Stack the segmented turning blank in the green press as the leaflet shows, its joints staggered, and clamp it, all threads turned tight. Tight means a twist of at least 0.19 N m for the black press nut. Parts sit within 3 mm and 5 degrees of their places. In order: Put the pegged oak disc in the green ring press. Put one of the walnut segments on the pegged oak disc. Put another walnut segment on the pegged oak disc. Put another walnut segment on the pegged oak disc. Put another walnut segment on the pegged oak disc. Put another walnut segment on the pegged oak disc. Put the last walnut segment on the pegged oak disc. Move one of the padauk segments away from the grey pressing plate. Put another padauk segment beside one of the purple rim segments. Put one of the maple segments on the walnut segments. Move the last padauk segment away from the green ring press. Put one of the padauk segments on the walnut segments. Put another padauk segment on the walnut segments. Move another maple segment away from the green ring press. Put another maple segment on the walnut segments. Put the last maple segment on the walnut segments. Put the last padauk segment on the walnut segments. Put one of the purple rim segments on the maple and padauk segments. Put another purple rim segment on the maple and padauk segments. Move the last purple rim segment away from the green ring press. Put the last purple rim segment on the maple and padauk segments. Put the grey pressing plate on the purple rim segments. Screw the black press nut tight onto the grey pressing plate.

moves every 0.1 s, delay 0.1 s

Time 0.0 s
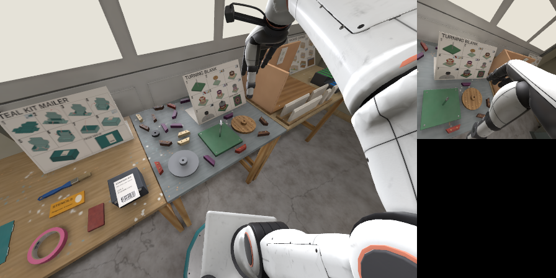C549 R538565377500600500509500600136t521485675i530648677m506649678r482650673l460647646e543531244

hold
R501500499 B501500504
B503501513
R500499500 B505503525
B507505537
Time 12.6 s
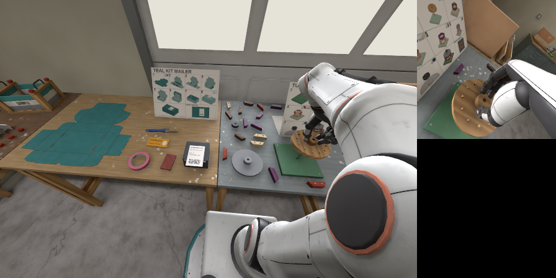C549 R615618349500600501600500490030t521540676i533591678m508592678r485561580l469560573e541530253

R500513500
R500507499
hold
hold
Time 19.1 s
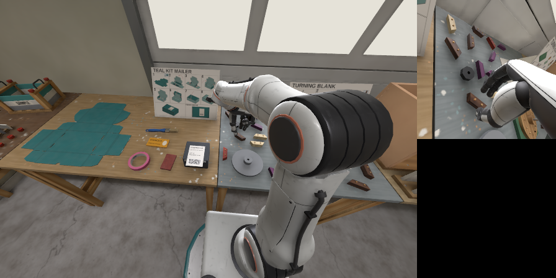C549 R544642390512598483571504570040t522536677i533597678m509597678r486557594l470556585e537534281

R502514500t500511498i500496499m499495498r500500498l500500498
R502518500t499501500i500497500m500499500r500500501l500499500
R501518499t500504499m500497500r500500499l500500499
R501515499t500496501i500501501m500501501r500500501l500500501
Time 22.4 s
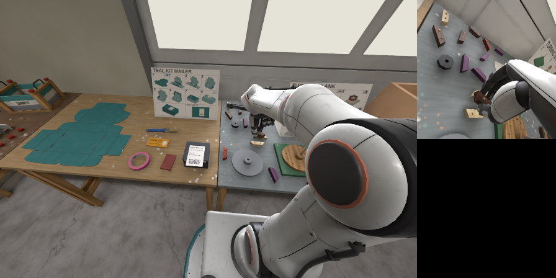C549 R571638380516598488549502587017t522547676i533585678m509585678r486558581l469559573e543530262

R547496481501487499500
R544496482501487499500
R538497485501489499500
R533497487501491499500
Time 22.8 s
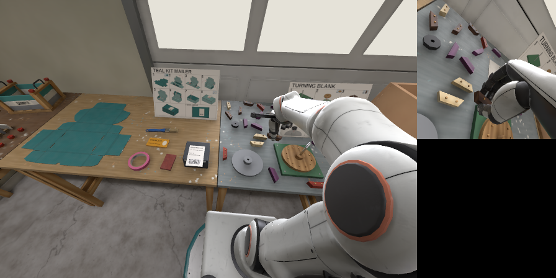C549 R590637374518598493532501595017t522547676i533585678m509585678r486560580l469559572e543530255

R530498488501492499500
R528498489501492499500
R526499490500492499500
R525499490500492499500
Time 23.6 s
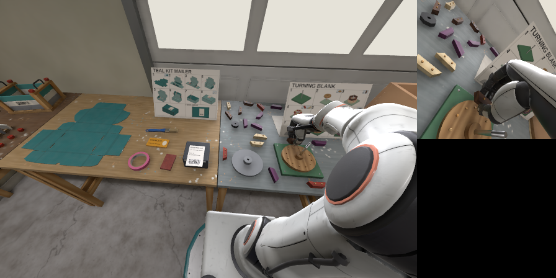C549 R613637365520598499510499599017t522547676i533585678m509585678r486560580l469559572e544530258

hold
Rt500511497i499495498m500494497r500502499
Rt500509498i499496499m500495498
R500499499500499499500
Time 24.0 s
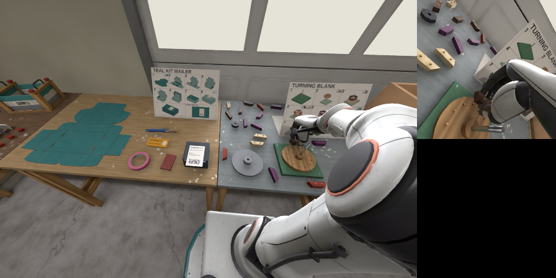C549 R614638365520598499510499600017t521546676i533586677m509585678r486561579l469559572e545530259

Ri500496499
R500500500500500500500
R500501499499499501500
R501503498499497501500
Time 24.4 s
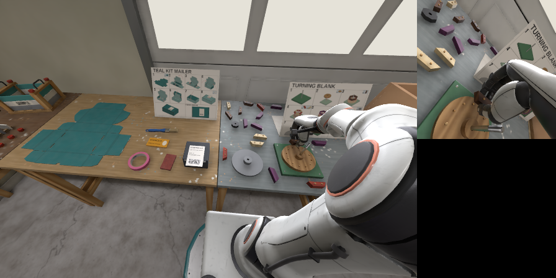C549 R614638365520598498508500600017t521546677i534585678m509585678r486561579l469559572e545530259

R502505497499497501500
R501508497t500510497
R500509498
R500507498
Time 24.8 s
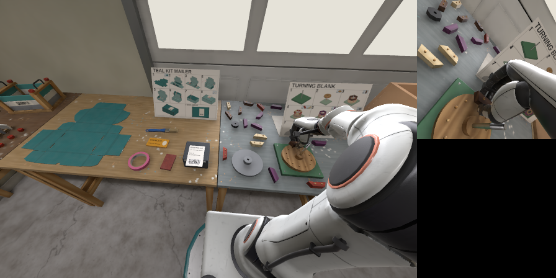C549 R614641364519598498506501600017t521546676i534586678m509585678r486561579l469559572e546530260

R500504498t500509498
R500504498
R500505499
R500506500
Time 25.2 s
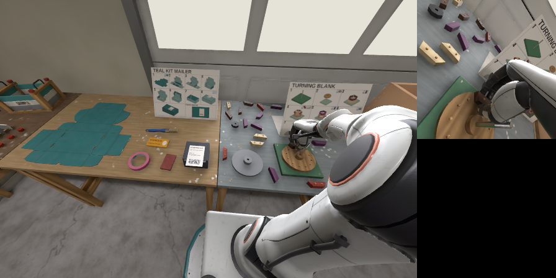C549 R615644363519598498506501600017t521546677i534585678m509585678r486561579l469559572e547530261

R500505500
hold
Rt501511497i499496499
Rt501513496i499495498m500494497
Rt501514495i499494498m500493497
Rt500507498i500497499m500497499
R499500499t500500501i500500501m500500501
R499499500t500499500i500501500m500501500
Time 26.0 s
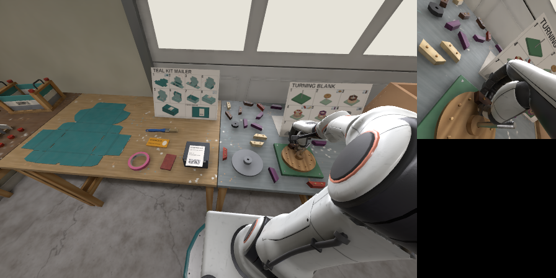C549 R615645363519598498506501600018t521545677i534586678m509585678r486561579l469559572e547530261

Rt500499500i500502500m500502500
R500498500t500498500i500503500m500502500
R500496501t500498500i500503500m500503500
R500492501t500495500i500505500m500507500r500498505l501498504
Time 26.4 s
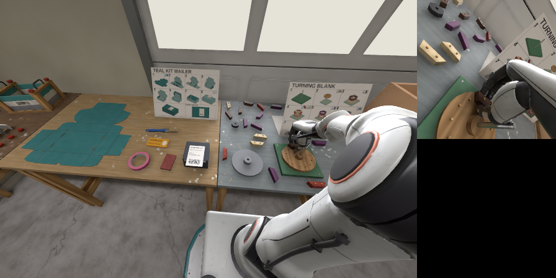C549 R614644364519598498506501600024t521543677i534589678m509588678r486561579l469559572e547530261

R500488501l500498504
R498480502500498500500i500503500r500497509l501497508
R494473505500496500500r500499506l500499505
R485474512500490500500i500501500r500500505l500500504
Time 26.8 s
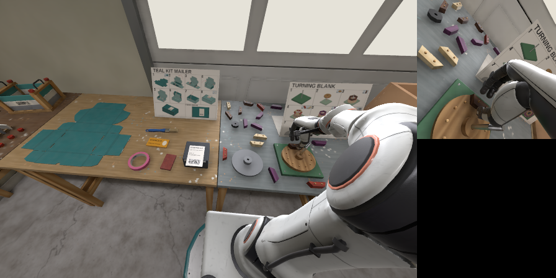C549 R613636365519598499503501600033t521539677i534593678m509594678r486558588l469556580e545530259

R473481522500481499500r500500503l501500502
R465490530500474499500r500500503l501500502
R462499532501472500500l501500502
R461504533501472500500r500499502l500500502
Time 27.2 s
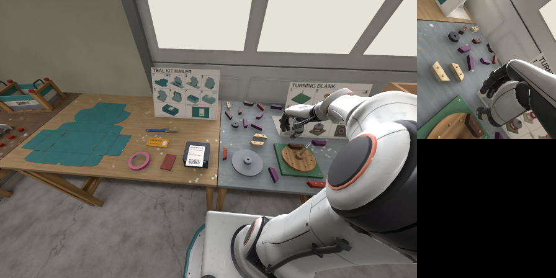C549 R600631377521598505469501595033t521539677i534593678m509594678r486558592l470556583e547531263

R462505533501472500500l500499502
R462505532502471501500r500499501
R462505532502472501500
R462505533502472501500
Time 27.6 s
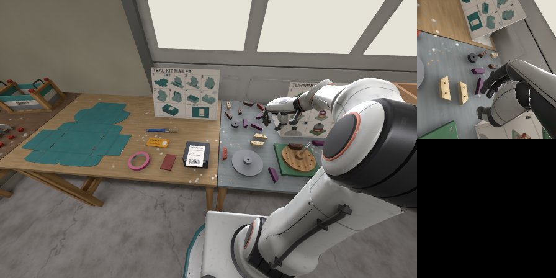C549 R583633391518597514433502574033t521539677i534593678m509594678r486557593l469555585e553533275

R462505533502471501500
R463505533502472501500
R463505533502472501500
R462505533502472501500
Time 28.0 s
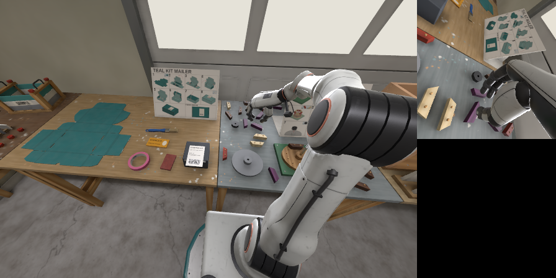C549 R566635407510597522408501539033t521539677i534593678m509594678r486557593l469555585e557539292

R463505532502472501500
R463505533502472501500
R464505533501473501500
R465505531501474501500
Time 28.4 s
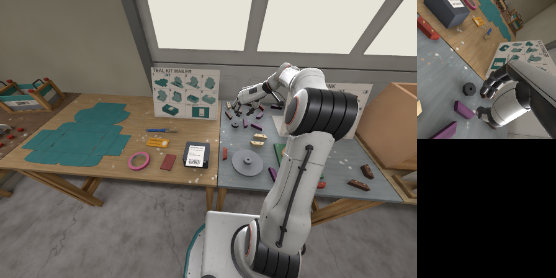C549 R550637421500597526400501497033t521539677i534593678m509594678r486557593l469555585e558552312

R471506527501478501500
R474505524502480501500
R479507519501484501500
R483509515501488501500
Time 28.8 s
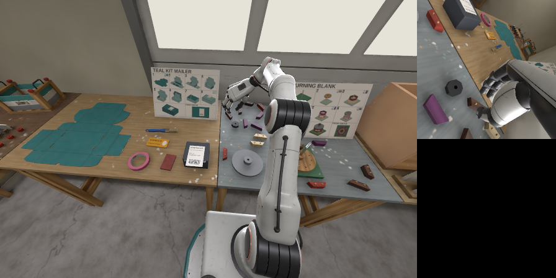C550 R538640432491596525406500467033t521539677i534593678m509594678r486557593l469555585e556571329

R491508509501493501500
hold
hold
hold
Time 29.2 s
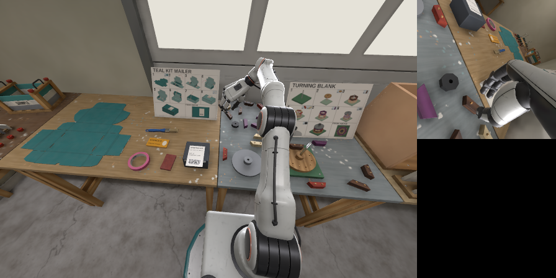C550 R535642434489596525408499461033t521539677i534593678m509594678r486557593l469555585e555577333

R506510500500501500500
R511521501500502499500
R509524501
R504518500
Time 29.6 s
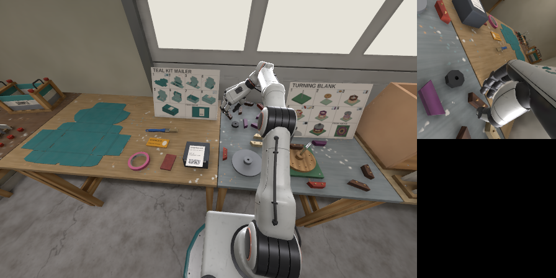C550 R538649435490596525407500462033t521539677i534593678m509594678r486557593l469555585e556579334

R501514498
R500509499
R500504499
hold
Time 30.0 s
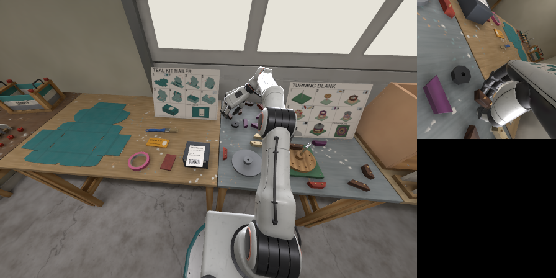C549 R538654435490596525407500462033t521539677i534593678m509594678r486557593l469555585e556579334

hold
Rt500506500i500496501m500494500
R501500499t500511500i500491501m500490500
Rt501504500i500499500m500499500
Rt501508498i499495498m499496498r500500497l501501498
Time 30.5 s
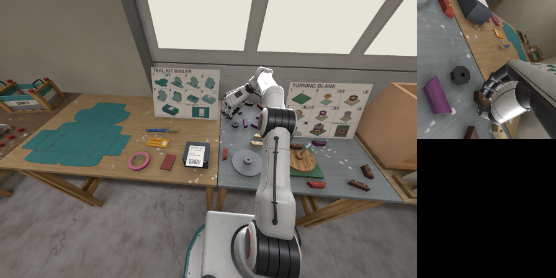C549 R538653435490596525407500463020t521546677i534588679m509587678r486557593l469555585e557579334

Rt501513496i499494497m499494497r500500496l501501496
Rt501514496i499492498m500492498r500500496
R502492497501501500500r500500496l501501496
R505477494501502500500r500500496l501501497
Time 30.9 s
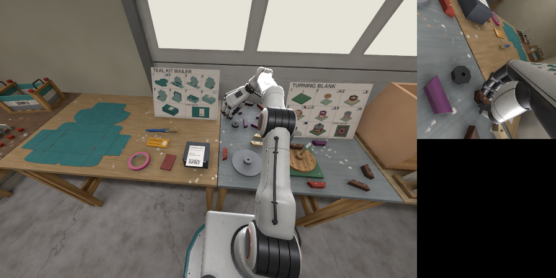C550 R539653434490596526407500463017t522548676i533587677m509586678r486557589l470557580e557578333

R511466486500504500500t501511497i499494499m499495498r500501496l501501497
R518466475500508500500t501510497i499495499r500501496l500501497
R524474466500512500500t501509498i499496499r500501496l500501497
R529482461499514500500t501511497i499495498r499501496l500501497
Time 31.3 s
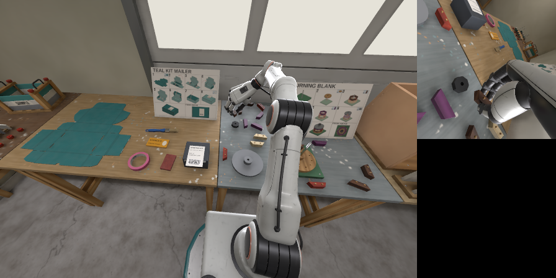C549 R546640425493596528403501474017t521548676i533587678m508586678r486558583l470558576e558561321

R532489458499514501500t501512496i500494498l500501497
R534494456499515501500t501513496m500494497r499502498
R533495457499515500500i499494498r500502498
R533496457499515500500l500500499
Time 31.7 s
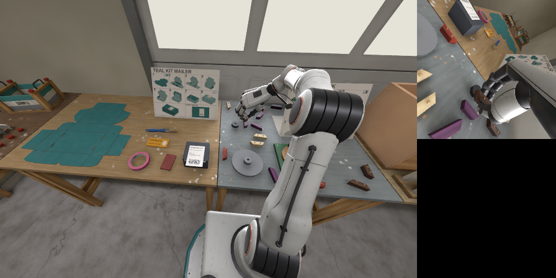C549 R561637407499596529400500497017t522548676i534587678m509586677r486560580l469559573e560545301

R533495456499515500500
R533496456499516499500
R533495457499516499500
R534495457498515500500
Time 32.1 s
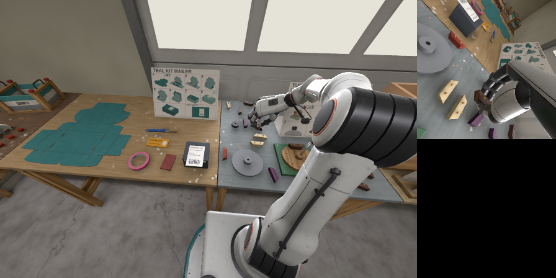C549 R575635389506596528402499521017t522548676i533587678m509586677r486560579l469559572e558536283

R534496457498515500500
R533496457499515500500
R534496457499516499500
R533497457499515499500
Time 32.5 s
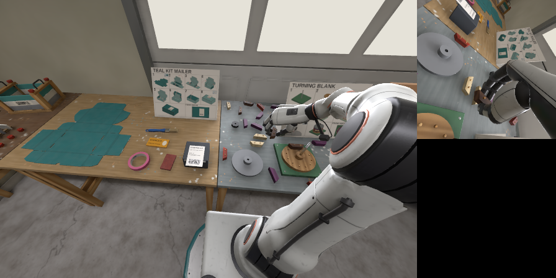C549 R590633370511596526410499544017t522548676i533587678m509586677r486560579l469559572e554532269

R530499461498514499500
R524503470498511499500
R516504481498507499500
R507503492
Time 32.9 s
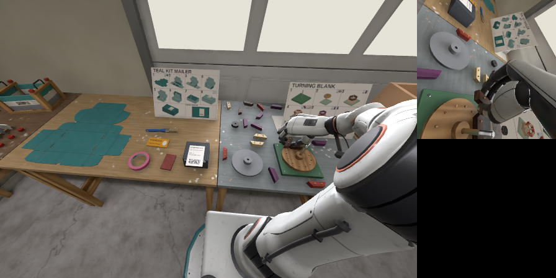C549 R601634357515596523419499558017t522548676i533587678m509586677r486560579l469559572e550531263

hold
Rt500511497m500495498r499501500
Rt500508498i500496499m500496499
hold
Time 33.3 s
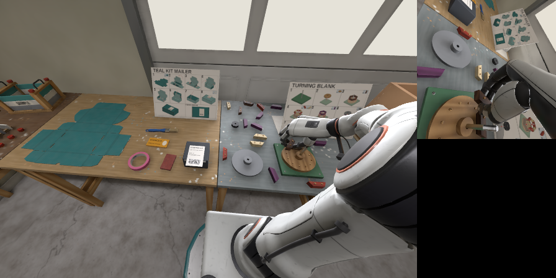C549 R601634356516596522419500558017t521548676i533587677m509586677r485561579l469559572e550531263

R500500499
R501507498501498500500
R503515497503496500500
R503517498
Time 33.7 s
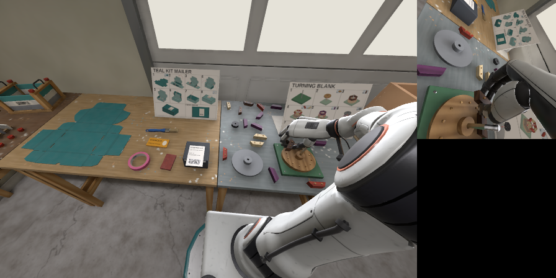C549 R602638356516596525417499556018t521548676i534587678m509586678r485561580l469559572e552531264

R502513499
R501509498
R501506498500500500500
R501504499
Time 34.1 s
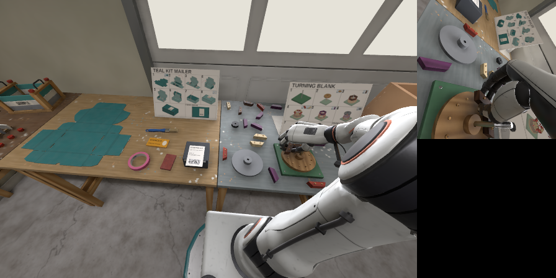C549 R603642355515596525417499555018t521548676i534587678m509586678r485561580l469559572e554531265

R501504499
R500504499
R500505500
R500505500t501510498i499495499m500495498
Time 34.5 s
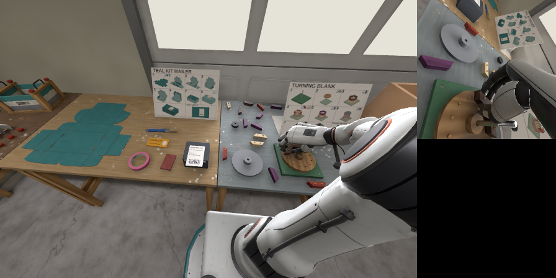C549 R603644355515596525417499555017t521548676i534587678m509587678r485561580l469559572e555532266

R500502499t501508498i499496499
Rt501510498i499495499
Rt501511496m499494497
Rt501510497m499494498
Rt500504499i500498499m500498499
R500499500t500499500i500501500m501500500
Rt500499500m501501500
R499499500t500498500i500502500m500502500
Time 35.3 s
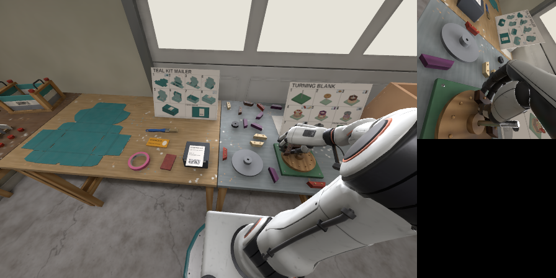C549 R603645355515596525417499555020t521547676i534588678m509588678r485561580l469559572e555532266

R499497500t500498500i500502500m500502500
R498495500t500495500i500504500m500504500r500500501l500500501
R498491500t500494500m500504500r501497504l500499502
R499486501r500497509l501497507
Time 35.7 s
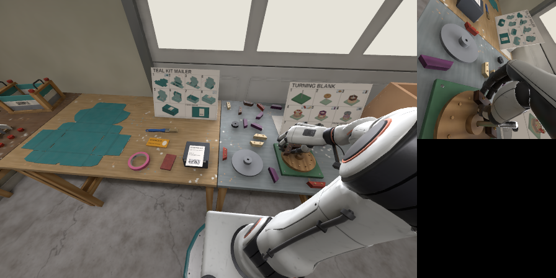C549 R602643355515596525417499555027t521543676i534592678m510591678r485560580l468559573e554531265

R497479506500499500500i500501500r500500506l501498504
R493473513500498501500r500499504l501498507
R487476525499496501500r500500503l501499506
R481484539498495500500
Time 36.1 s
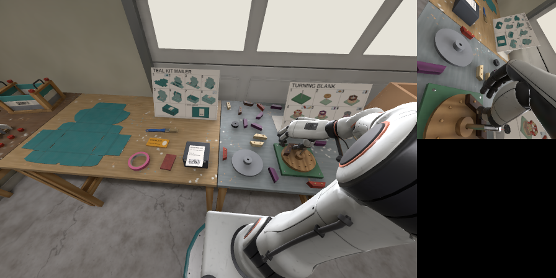C549 R600634360514596526415498553032t521540676i534593678m509593678r486558588l469556581e552531266

R478495546498495500500r500500503
R477500548499494500500r500500503l501500501
R476503548500494500500
R476505549500494500500r500499502
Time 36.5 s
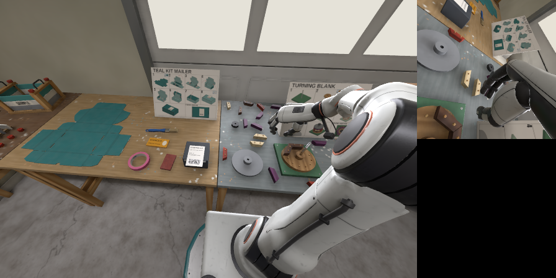C549 R591632379513597523411501546032t521540676i534593678m509593678r486558592l470555584e557534277

R477505548500494501500
R477505549501494501500
R477504548501494500500
R477504547501494500500
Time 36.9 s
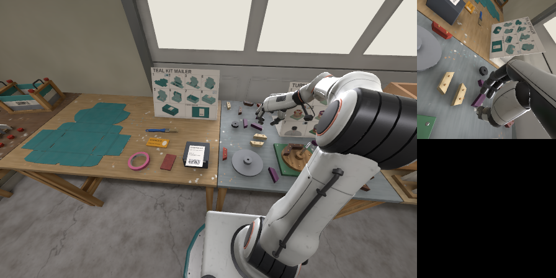C549 R581634401510597521407501538032t521540676i534593678m509593678r486557594l470555584e561541293

R477505548501494500500
R477505547500494500500
R476505548500494500500
R477505548501494500500
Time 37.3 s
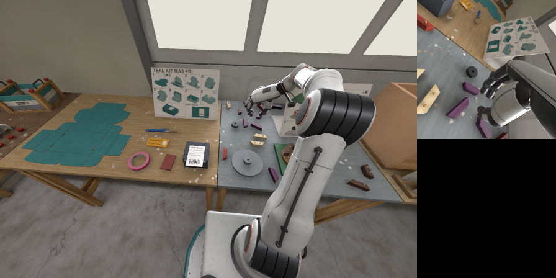C549 R570636422509598520404503529032t521540676i534593678m509593678r486557594l470555584e563552311

R480505543501495500500
R482505539501495500500
R484506534501496500500
R488508527501497500500
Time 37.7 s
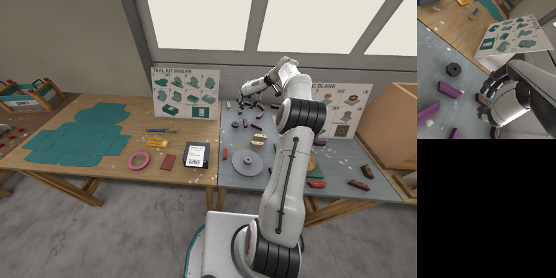C550 R561639440508598519402503521032t521540676i534593678m509593678r486557594l470555584e562571327

R492508519501498500500
R496505510
hold
hold
